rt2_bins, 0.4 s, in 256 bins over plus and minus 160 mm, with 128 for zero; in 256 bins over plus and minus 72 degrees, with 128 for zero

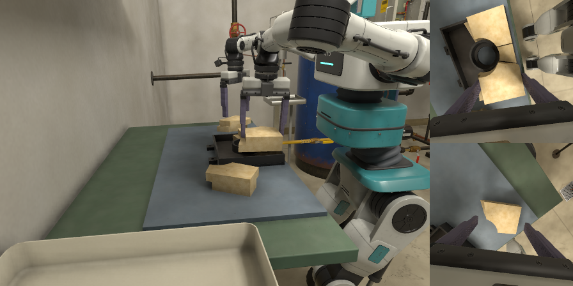R 406 -272 93, 0 0 -100, -72 -70 0, 122. L 355 69 98, 5 -5 -100, -100 4 -5, 104. Base. Camera 493 883 356, 1 -94 -33, -100 1 -4

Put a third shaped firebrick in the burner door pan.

0 128 128 128 128 128 128 12 129 127 121 129 128 128 69 128 128 128
